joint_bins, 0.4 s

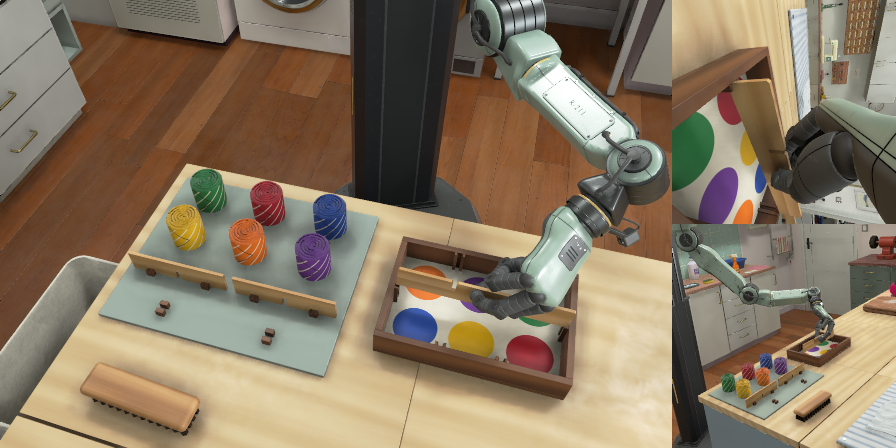R joints -13 36 55 -59 -82 26, 728 -56 75, -28 -68 -68, 91 -41 5, 0, tips 19 47 148, 31 65 150, 8 66 149, -13 51 68. Torso joints 747. Camera 1175 -313 801, -64 6 -76, 13 99 -3

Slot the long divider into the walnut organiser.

130 126 131 133 130 129 0 128 128 128 128 128 128 128 128 128 128 128 128 128
